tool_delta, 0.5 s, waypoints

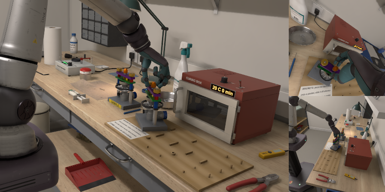R 52 290 1044, -3 100 -1, 98 3 21, 28, tips 15 25 124, 24 68 125, 6 68 125, -10 42 60, -22 40 54. Base. Camera 456, 2 31 95, 100 -7 0

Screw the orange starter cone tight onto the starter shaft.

R500500481500500500501t500499500i500500500m500501500r500500504l500500505 B500500500
